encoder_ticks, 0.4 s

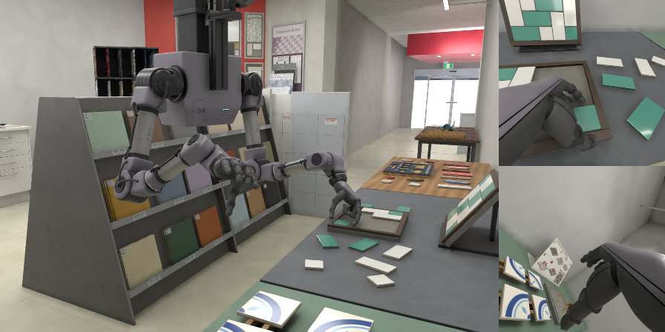R joints 0 20 126 147 55 -155, 546 -352 224, 56 -56 -61, 69 -8 72, 96, tips 15 -12 123, 26 105 124, 5 106 125, -16 106 122, -40 102 103. L joints 6 -1 104 14 -75 38, 516 194 37, 2 -58 -81, -90 -37 24, 42, tips 15 -8 124, 24 -87 125, 5 -43 72, -11 -40 64, -27 -38 58. Torso joints 520. Base. Camera 1179 -1016 467, -66 73 -18, 74 67 1
2047,2278,3483,3723,2677,284,96,15,-12,123,26,105,124,5,106,125,-16,106,122,-40,102,103,2114,2041,3227,2209,1198,2478,42,15,-8,124,24,-87,125,5,-43,72,-11,-40,64,-27,-38,58,520,0,0,2048

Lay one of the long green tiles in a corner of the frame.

2047,2276,3483,3722,2677,283,96,15,-12,123,26,105,124,5,106,125,-16,106,122,-40,102,103,2130,2129,3258,2280,1167,2515,40,15,-8,124,23,-84,125,5,-43,74,-11,-40,66,-27,-38,59,520,0,0,2048
